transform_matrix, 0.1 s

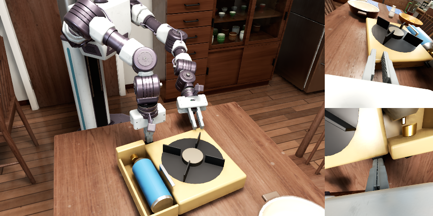R 554 -441 52, 0 0 -100, -61 -79 0, 0. L 693 -318 74, 58 -74 -33, -79 -61 0, 16. Camera 917 -1046 697, -37 73 -58, 89 46 0
right matrix: 0.793 -0.610 0.002 0.554 -0.610 -0.793 -0.001 -0.441 0.002 -0.001 -1.000 0.052; gripper: 0.000
left matrix: 0.204 -0.790 0.578 0.693 -0.264 -0.613 -0.744 -0.318 0.943 -0.001 -0.334 0.074; gripper: 0.016

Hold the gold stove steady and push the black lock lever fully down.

right matrix: 0.793 -0.610 0.003 0.555 -0.610 -0.793 0.000 -0.441 0.003 -0.002 -1.000 0.039
left matrix: 0.207 -0.790 0.577 0.692 -0.269 -0.613 -0.743 -0.318 0.941 -0.001 -0.339 0.071
